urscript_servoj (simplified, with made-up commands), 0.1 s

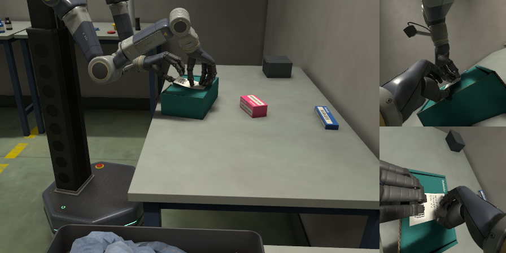R joints 13 38 -18 83 33 -96 -38, 539 -139 897, -7 -10 -99, 61 78 -12, 29, tips 15 24 124, 21 68 125, 4 69 125, -13 70 121, -28 72 109. L joints -27 15 -47 81 99 70 -91, 463 -121 909, 82 -4 -57, -57 3 -82, 22, tips 15 -25 125, 21 -62 125, 4 -62 125, -13 -63 122, -28 -65 109. Torso joints 582. Base. Camera 793 -1307 1299, -21 88 -44, 97 24 1
right: servoj([0.2278, 0.6686, -0.3190, 1.4447, 0.5780, -1.6765, -0.6629])
right: rq_move(177)
right: set_thumb([0.015, 0.024, 0.124])
right: set_index([0.021, 0.068, 0.125])
right: set_middle([0.004, 0.069, 0.125])
right: set_ring([-0.013, 0.070, 0.121])
right: set_little([-0.028, 0.072, 0.109])
left: servoj([-0.4648, 0.2597, -0.8186, 1.4164, 1.7309, 1.2164, -1.5855])
left: rq_move(197)
left: set_thumb([0.015, -0.025, 0.125])
left: set_index([0.021, -0.062, 0.125])
left: set_middle([0.004, -0.062, 0.125])
left: set_ring([-0.013, -0.063, 0.122])
left: set_little([-0.028, -0.065, 0.109])
set_torso([0.582])
set_base([0.000, 0.000, 0.0000])

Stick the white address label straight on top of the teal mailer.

right: servoj([0.2271, 0.6696, -0.3221, 1.4463, 0.5732, -1.6878, -0.6589])
right: rq_move(169)
right: set_index([0.021, 0.072, 0.126])
right: set_middle([0.003, 0.071, 0.126])
right: set_ring([-0.013, 0.070, 0.122])
right: set_little([-0.028, 0.073, 0.109])
left: servoj([-0.4854, 0.2160, -0.8303, 1.4636, 1.7068, 1.2555, -1.6026])
left: rq_move(203)
left: set_thumb([0.015, -0.029, 0.125])
set_base([0.000, 0.000, -0.0001])
